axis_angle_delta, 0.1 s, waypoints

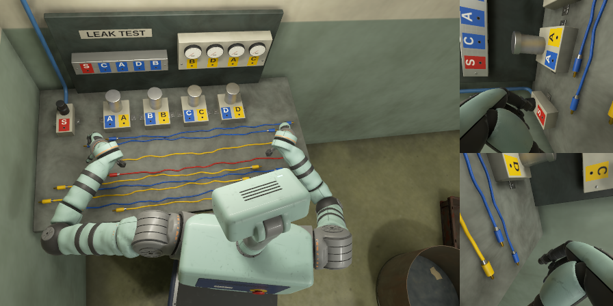R 524 -201 121, 12 -54 -83, 98 22 0, 61, tips 13 -11 103, 13 89 104, 5 37 63. L 360 546 122, -12 58 -80, -98 -19 0, 61, tips 13 10 103, 13 -89 104, 5 -37 63. Base. Camera -157 160 1340, 42 -9 -90, 8 -99 14

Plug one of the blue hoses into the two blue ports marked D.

right position: -0.2 0.0 0.1; rotation: -0.56 -0.67 0.50 1.0; gripper: 6.1; thumb: 0.0 0.0 0.0; index: 0.0 0.0 0.0; middle: 0.0 -0.1 0.1
left position: -0.1 0.0 0.0; rotation: -0.45 -0.89 0.03 0.4; gripper: 6.1; thumb: 0.0 0.0 0.0; index: 0.0 0.0 0.0; middle: 0.0 0.0 0.0
base: 6.7 2.5 1.5
